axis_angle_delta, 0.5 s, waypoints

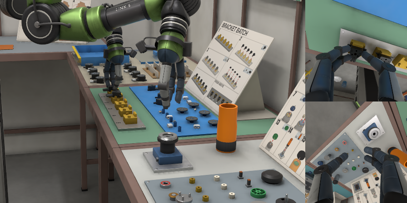R 333 -441 993, 0 0 -100, 55 84 0, 38, tips 0 -28 145, 12 27 147, -12 27 147. L 322 246 852, -6 6 -100, 19 -98 -7, 24, tips 0 21 145, 12 -21 146, -12 -18 145. Base. Camera 13 -1514 1311, 24 93 -28, 97 -25 2

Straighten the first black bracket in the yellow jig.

right position: 0.0 0.0 0.0; gripper: 3.8; thumb: 0.0 0.0 0.0; index: 0.0 0.0 0.0; middle: 0.0 0.0 0.0
left position: 2.8 -0.8 2.5; rotation: 0.02 -0.09 1.00 10.0; gripper: 3.7; thumb: 0.0 0.6 0.0; index: 0.0 -0.6 0.0; middle: 0.0 -0.9 0.1
base: 0.0 0.0 0.0
